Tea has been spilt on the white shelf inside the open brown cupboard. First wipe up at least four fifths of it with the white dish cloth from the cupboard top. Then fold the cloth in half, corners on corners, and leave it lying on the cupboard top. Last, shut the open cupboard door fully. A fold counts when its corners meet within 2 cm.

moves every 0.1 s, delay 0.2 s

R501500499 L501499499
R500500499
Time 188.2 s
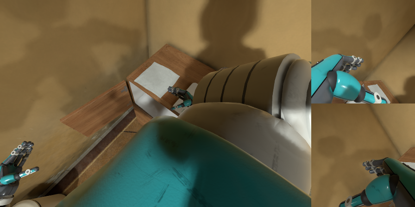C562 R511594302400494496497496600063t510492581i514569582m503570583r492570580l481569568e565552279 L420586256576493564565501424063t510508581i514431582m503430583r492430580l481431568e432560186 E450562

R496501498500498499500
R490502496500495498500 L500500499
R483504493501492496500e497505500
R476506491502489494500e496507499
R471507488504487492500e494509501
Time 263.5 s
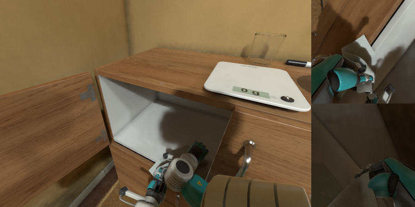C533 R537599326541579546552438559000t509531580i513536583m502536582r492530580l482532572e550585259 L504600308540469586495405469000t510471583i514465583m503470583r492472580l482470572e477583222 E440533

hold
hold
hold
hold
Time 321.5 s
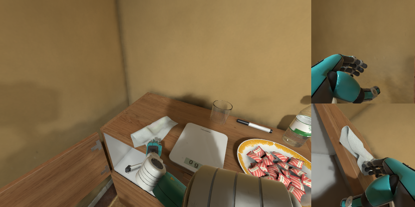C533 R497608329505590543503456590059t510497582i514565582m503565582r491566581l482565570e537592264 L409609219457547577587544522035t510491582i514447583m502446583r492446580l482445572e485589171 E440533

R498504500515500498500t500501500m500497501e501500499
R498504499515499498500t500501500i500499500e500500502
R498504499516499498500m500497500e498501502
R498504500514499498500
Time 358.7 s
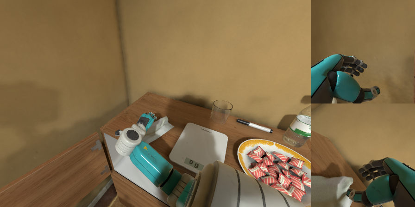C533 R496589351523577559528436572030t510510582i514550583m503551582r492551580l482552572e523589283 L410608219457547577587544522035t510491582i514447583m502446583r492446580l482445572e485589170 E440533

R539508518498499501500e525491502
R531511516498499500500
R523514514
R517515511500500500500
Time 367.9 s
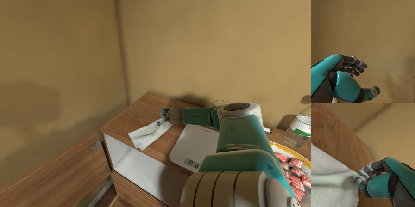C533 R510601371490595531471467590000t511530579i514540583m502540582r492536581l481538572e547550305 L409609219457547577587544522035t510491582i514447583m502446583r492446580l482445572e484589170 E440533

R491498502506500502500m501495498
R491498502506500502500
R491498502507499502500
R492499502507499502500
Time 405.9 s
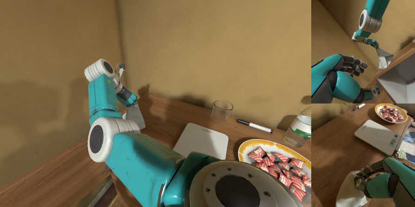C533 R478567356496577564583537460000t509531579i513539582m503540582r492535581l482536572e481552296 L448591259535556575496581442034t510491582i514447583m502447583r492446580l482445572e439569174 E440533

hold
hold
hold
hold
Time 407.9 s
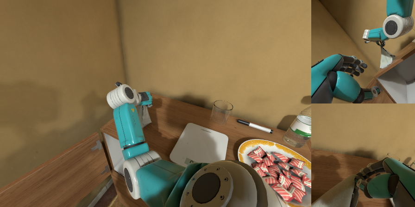C533 R489572362489581558586478546000t509531579i513538582m503539582r492535581l482536572e495577291 L448592259535556575496581442034t510491582i514447583m502447583r492446580l482445572e439570174 E440533

R514505503501479486500
R516506502501479487500
R518507501501480487500
R519508501501480487500
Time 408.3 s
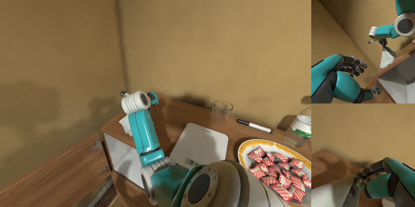C533 R494574364489583555561462569000t509531579i513538582m503539582r492535581l482536572e505582291 L448591260535556575496581442034t510491582i514447583m502447583r492446580l482445572e439570174 E440533

R520508501501480487500
R520508500501480487500
R518507500502482488500
R511504500501489493500
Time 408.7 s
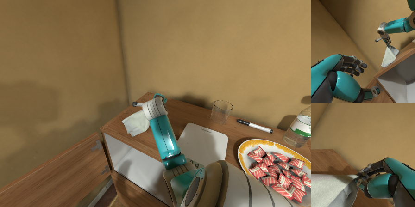C533 R502578365489584553529452583000t509531579i513538582m503539582r492535581l482536572e519585289 L448591260535556575496581442034t510491582i514447583m502447583r492446580l482445572e439570174 E440533

hold
hold
R501499498
R501499498
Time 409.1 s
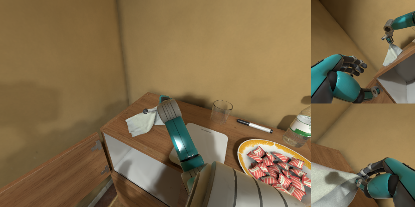C533 R506580365489585552509449585000t509531579i513538582m503539582r492535581l482536572e528585288 L448591260535556575496581442034t510491582i514447583m502447583r492446580l482445572e439570175 E440533

hold
hold
R505501504500496498500
R509503509500492496500
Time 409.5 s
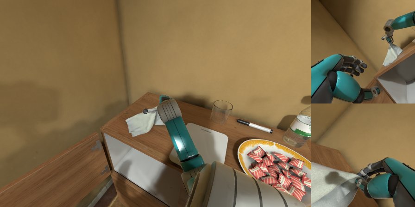C533 R506580365489585552509449585000t509531579i513538582m503539582r492535581l482536572e529585288 L448591260535556575496581442034t510491582i514447583m502447583r492446580l482445572e439570174 E440533

R511504511500490495500
R510505511500490495500
R510505511500491495500
R509505511500492496500
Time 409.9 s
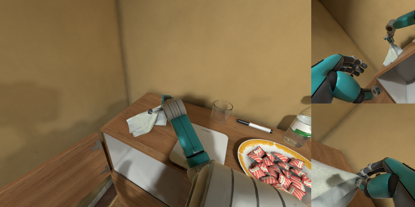C533 R509582368489586551499449586000t509531579i513538582m503539582r492535581l482536572e533583290 L448591260535556575496581442034t510491582i514447583m502447583r492446580l482445572e439570174 E440533

R506505512500494497500
R503506513500496498500
R501506514
R499507514
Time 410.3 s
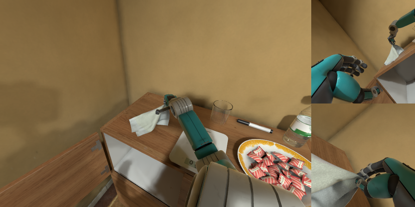C533 R512585374488586549486450585000t509531579i513538582m503539582r492535581l482536572e538578293 L448591260535556575496581442034t510491582i514447583m502447583r492446580l482445572e439570174 E440533

R498507515
R498507514
R499504508
hold
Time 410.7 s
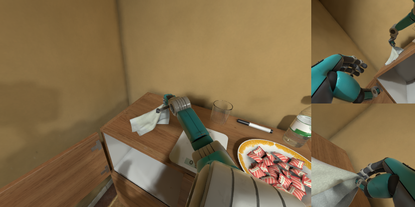C533 R512588381488587548484450585000t509531579i513538582m503539582r492535581l482536572e535575298 L448591260535556575496581442034t510491582i514447583m502447583r492446580l482445572e439570174 E440533

hold
hold
hold
hold
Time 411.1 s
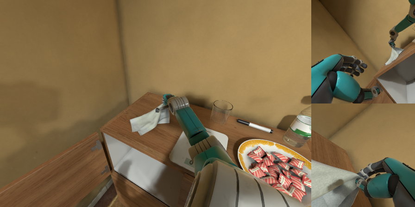C533 R512589383488587549484450585000t509531579i513538582m503539582r492535581l482536572e534573299 L448591259535556575496581442034t510491582i514447583m502447583r492446580l482445572e439570174 E440533

hold
R500498498
hold
hold
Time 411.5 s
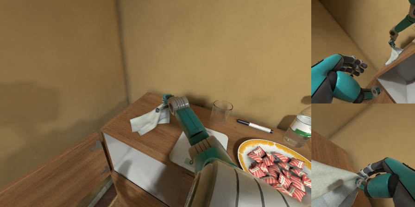C533 R512589383488587549484450585000t509531579i513538582m503539582r492535581l482536572e534573299 L448591260535556575496581442034t510491582i514447583m502447583r492446580l482445572e439570174 E440533

hold
R502493494500496498500
R504486490500492497500
R504483488500491498500
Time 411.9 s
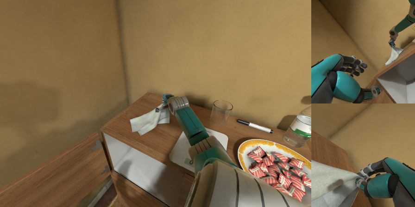C533 R512589383488587549484450585000t509531579i513538582m503539582r492535581l482536572e534573299 L448591260535556575496581442034t510491582i514447583m502447583r492446580l482445572e439570174 E440533

R504484488500491498500
R504487489500489497500
R505490491500488497500
R506494492501486496500
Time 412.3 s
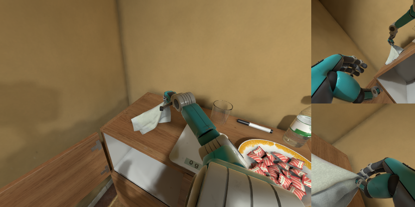C533 R513583379485587547472451583000t509531579i513538582m503539582r492535581l482536572e541571298 L448591259535556575496581442034t510491582i514447583m502447583r492446580l482445572e439570174 E440533

R507496493501485496500
R508498494500485496500
R508499495500485497500
R505499497501490498500
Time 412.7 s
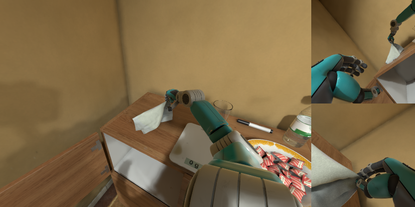C533 R515581376481588544453453575000t509531579i513538582m503539582r492535581l482536572e547567298 L448591260535556575496581442034t510491582i514447583m502447583r492446580l482445572e439570174 E440533

hold
hold
hold
hold
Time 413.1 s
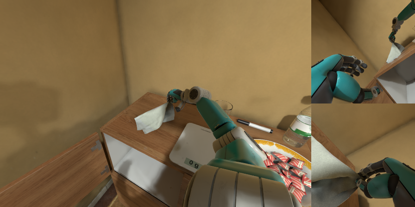C533 R517581375478588541442454567000t509531579i513538582m503539582r492535581l482536572e548565298 L448591260535556575496581442034t510491582i514447583m502447583r492446580l482445572e439570174 E440533

R499504506500503501500
R498508513500506502500
R498510516500507502500
R499510517500507502500
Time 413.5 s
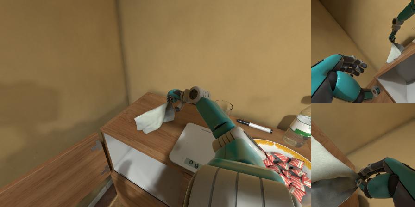C533 R517582376478588542443454568000t509531579i513538582m503539582r492535581l482536572e547565299 L448591259535556575496581442034t510491582i514447583m502447583r492446580l482445572e439570174 E440533

R499510517500507502500
R499510515500507502500
R498509511500507503500
R498507506501507502500
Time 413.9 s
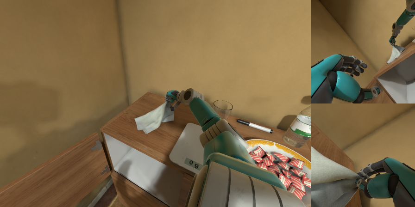C533 R516586384480588544452452574000t509531579i513538582m503539582r492535581l482536572e540563304 L448591260535556575496581442034t510491582i514447583m502447583r492446580l482445572e439570174 E440533

R500505499501507501500
R503503493500506502500
R505502489500504502500e517504492
R505502487500503501500e519502490
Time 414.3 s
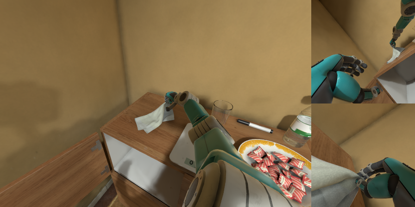C533 R515590388482587546461451578000t509531579i513538582m503539582r492535581l482536572e535563306 L448592259535556575496581442034t510491582i514447583m502447583r492446580l482445572e439570174 E440533

R505502486500503501500e517503490
R506501486500503501500e514504490
hold
R502499496
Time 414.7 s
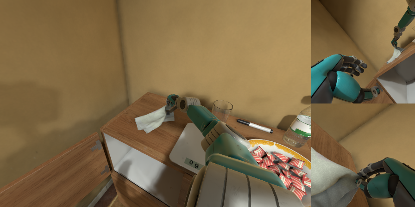C533 R517591383483587547466450580000t509531579i513538582m503539582r492535581l482536572e542565302 L448591259535556575496581442034t510491582i514447583m502447583r492446580l482445572e439569174 E440533

hold
R500499498
hold
hold
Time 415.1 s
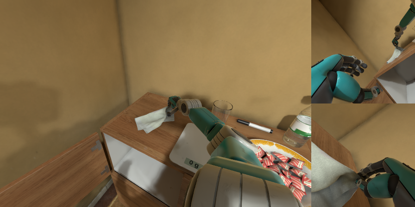C533 R518592382483587547468450580000t509531579i513538582m503539582r492535581l482536572e545565300 L448592260535556575496581442034t510491582i514447583m502447583r492446580l482445572e439570174 E440533

R501497496499500500500
R502495494498500500500
R502495494498500499500
R502496494498500499500
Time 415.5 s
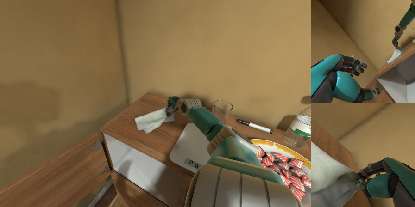C533 R518591381483587547468451581000t509531579i513538582m503539582r492535581l482536572e545566300 L448592260535556575496581442034t510491582i514447583m502447583r492446580l482445572e439570174 E440533

R502497493497500499500
R503498491496500499500
R503499491496500498500
R503499491496500498500
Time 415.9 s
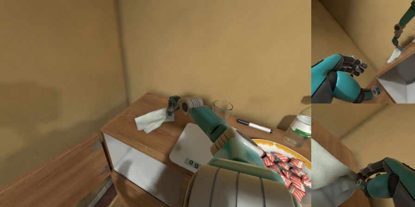C533 R519590379484589543467454583000t509531579i513538582m503539582r492535581l482536572e547566298 L448592260535556575496581442034t510491582i514447583m502447583r492446580l482445572e439570174 E440533

R503499491496500498500
R503500491496500499500
R502500494497500499500
R501499497
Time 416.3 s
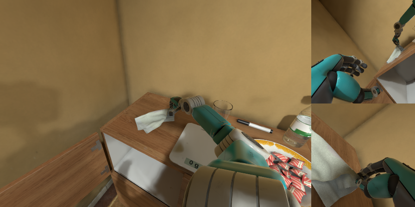C533 R520590376487592538466460585000t509531579i513538582m503539582r492535581l482536572e549566297 L448592260535556575496581442034t510491582i514447583m502447583r492446580l482445572e439570174 E440533

hold
hold
hold
hold
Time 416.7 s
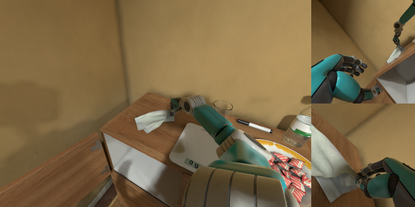C533 R520591374488593535466463586000t509531579i513539582m503539582r492535581l482536572e549566297 L448592260535556575496581442034t510491582i514447583m502447583r492446580l482445572e439570174 E440533

hold
hold
R501498497496502499500
R501498496492504498500
